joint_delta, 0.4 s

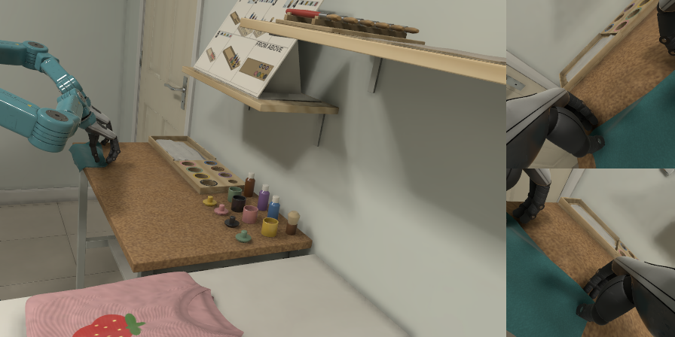R joints 77 31 -79 110 34 -87 76, 535 -91 23, 0 0 -100, 100 0 0, 21, tips 15 29 125, 21 65 125, 4 65 125. L joints 98 31 -103 105 45 -71 87, 558 99 24, 0 0 -100, -100 0 0, 21, tips 15 -29 124, 21 -65 125, 4 -65 125. Torso joints 239. Base. Camera 199 -1621 563, 49 81 -32, 87 -47 15

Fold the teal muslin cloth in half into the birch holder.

R511501512505511492495499t500499500i500499499m500500500 L511502510506509489498501t500500500i500500500m500500500 B500500500
